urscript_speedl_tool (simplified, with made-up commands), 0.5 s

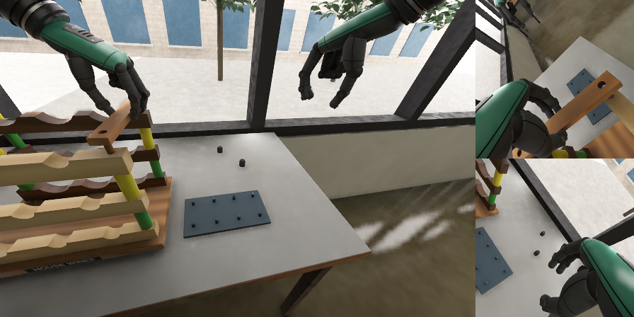R 165 86 330, 0 100 1, -61 0 80, 41, tips 14 19 125, 24 75 125, 6 74 125, -10 40 66, -21 39 60. L -214 130 314, 2 100 7, -99 3 -13, 23, tips 15 -28 124, 23 -66 125, 7 -65 125, -10 -43 56, -22 -42 51. Base. Head -12 22. Camera 1198, 3 59 81, 100 -5 0

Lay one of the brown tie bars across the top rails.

right: speedl(in_tool([0.000, 0.000, 0.000, 0.00, 0.00, 0.00]), a=5)
right: rq_move(146)
right: set_thumb([0.000, 0.000, 0.000])
right: set_index([0.000, 0.000, 0.000])
right: set_middle([0.000, 0.000, 0.000])
right: set_ring([0.000, 0.000, 0.000])
right: set_little([0.000, 0.000, 0.000])
left: speedl(in_tool([0.001, -0.001, 0.002, 0.00, 0.00, 0.01]), a=5)
left: rq_move(234)
left: set_thumb([0.000, 0.000, 0.000])
left: set_index([0.000, 0.000, 0.000])
left: set_middle([0.000, 0.000, 0.000])
left: set_ring([0.000, 0.000, 0.000])
left: set_little([0.000, 0.000, 0.000])
set_base([0.000, 0.000, 0.000])
set_head([0.00, 0.00])
